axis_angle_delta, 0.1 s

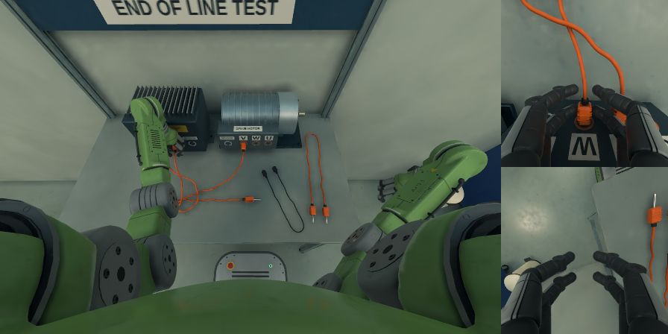R 339 -491 127, 0 0 -100, 30 95 0, 26, tips 18 -21 146, 18 21 146, -18 21 146, -18 -21 146. L 566 331 73, 5 0 -100, -2 100 0, 19, tips 18 19 146, 18 -17 146, -18 -19 146, -18 19 146. Base. Head 0 61. Camera 99 0 771, 49 0 -87, 0 -100 0

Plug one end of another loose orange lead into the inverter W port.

right position: 0.0 0.0 0.0; thumb: 0.0 0.0 0.0; index: 0.0 0.1 0.0; middle: 0.0 0.1 0.0; ring: 0.0 -0.1 0.0
left position: 0.0 0.0 0.5; rotation: 0.21 0.34 -0.92 0.1; gripper: 2.8; thumb: 0.0 0.3 0.1; index: 0.0 -0.5 0.1; middle: 0.0 -0.4 0.0; ring: 0.0 0.4 0.0
base: 0.0 0.0 0.0
head: 0.1 0.0
